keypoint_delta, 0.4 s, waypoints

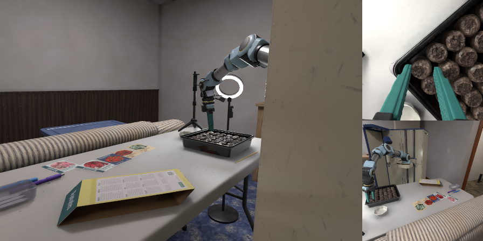R 172 248 1193, 14 99 2, 11 1 -99, 36. Camera 313, 0 17 99, 100 -2 0

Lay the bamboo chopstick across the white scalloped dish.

R512444449511496511523499513
